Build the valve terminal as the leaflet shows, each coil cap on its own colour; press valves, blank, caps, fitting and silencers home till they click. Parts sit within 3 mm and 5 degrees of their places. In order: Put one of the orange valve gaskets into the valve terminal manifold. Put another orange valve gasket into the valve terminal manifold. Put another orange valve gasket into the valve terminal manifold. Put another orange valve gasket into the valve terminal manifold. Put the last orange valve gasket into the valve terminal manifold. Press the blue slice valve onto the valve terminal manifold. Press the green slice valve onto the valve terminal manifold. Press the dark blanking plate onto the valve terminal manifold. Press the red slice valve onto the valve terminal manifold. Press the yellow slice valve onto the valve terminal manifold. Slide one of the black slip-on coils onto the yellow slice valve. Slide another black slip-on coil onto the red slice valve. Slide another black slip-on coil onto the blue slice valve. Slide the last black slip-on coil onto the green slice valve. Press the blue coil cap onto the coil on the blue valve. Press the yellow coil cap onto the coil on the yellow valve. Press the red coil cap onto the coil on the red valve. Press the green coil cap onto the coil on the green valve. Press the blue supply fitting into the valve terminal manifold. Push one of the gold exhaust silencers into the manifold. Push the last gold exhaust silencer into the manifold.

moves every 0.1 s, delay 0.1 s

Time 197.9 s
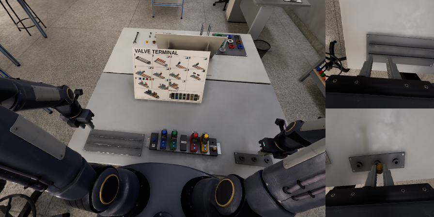C557 R607666300501600499599499489013e586538271 L411653324500600499599500490032e424533277 E506557

R442496519
R441496520
R441496520
R442497519
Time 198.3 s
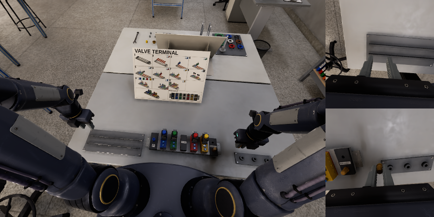C557 R582665309501600499599499490013e576535276 L411653324500600499599500490032e424533277 E506557

R448503517
R456509514
R472513509
R488514504
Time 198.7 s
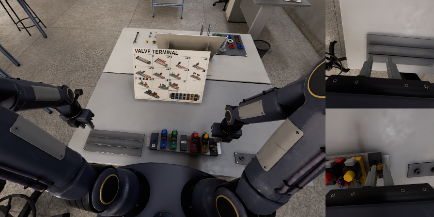C557 R564667314501600499599499490013e567536284 L411653324500600499599500490032e425533277 E506557

R497509500
hold
hold
hold
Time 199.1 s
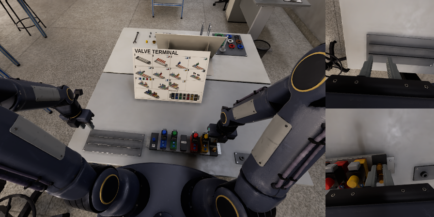C557 R562670315500600499599500489013e565538289 L411653324500600499599500490032e424533277 E506557

R501503499
R501506498
R500507498
R500506499
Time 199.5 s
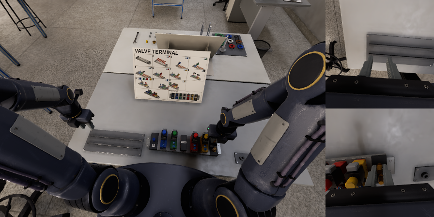C557 R562673314500600499599500490013e565539291 L411653324500600499599500490032e424533277 E506557

R500505499
R500506499
hold
hold
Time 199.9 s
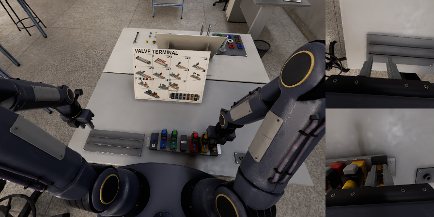C557 R562675314500600499599500489013e564541294 L411653324500600499599500490032e424533277 E506557

hold
hold
R500502500
R500505500
R500506500
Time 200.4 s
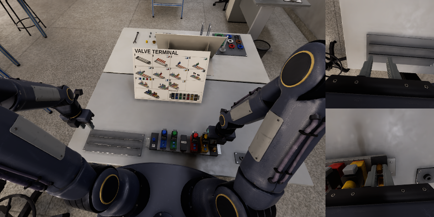C557 R562675314500600499599500489013e565541294 L411653324500600499599500490032e424533277 E506557

R500508500
hold
hold
R500503499
